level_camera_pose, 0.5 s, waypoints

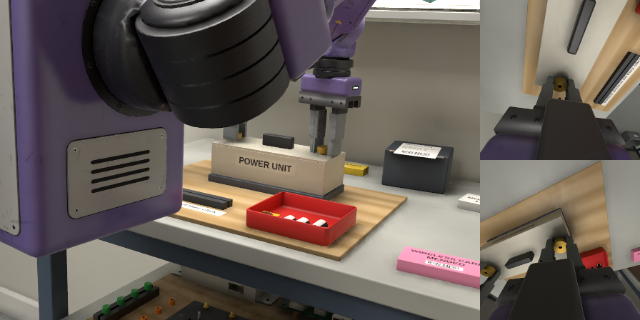R 158 191 941, 0 100 1, 73 0 -68, 25. L 0 189 1034, 0 100 1, -42 1 -91, 27. Base. Camera 288, 1 23 97, 100 -5 0
R540548485500600501573500432025 L500547509500600501458501409027 B500500500

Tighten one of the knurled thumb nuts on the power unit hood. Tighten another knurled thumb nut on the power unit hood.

R539548485500600499462500408022 L500547509500600500400500508021
